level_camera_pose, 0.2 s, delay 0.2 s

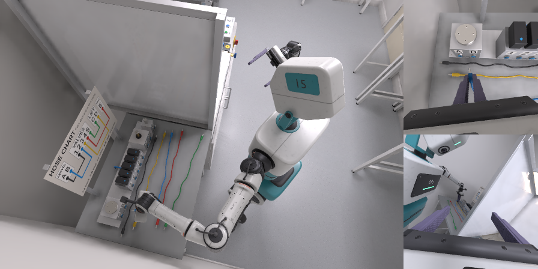R 299 890 794, -77 7 -64, -61 -39 69, 128. L -301 1170 169, -35 94 2, 4 -1 100, 12. Base. Camera 1243, 1 89 45, 100 -1 0
R575722448423507436439461569128 L425793292465594502504499600012 B500500500

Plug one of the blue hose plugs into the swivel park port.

L421796294466594509523499597000
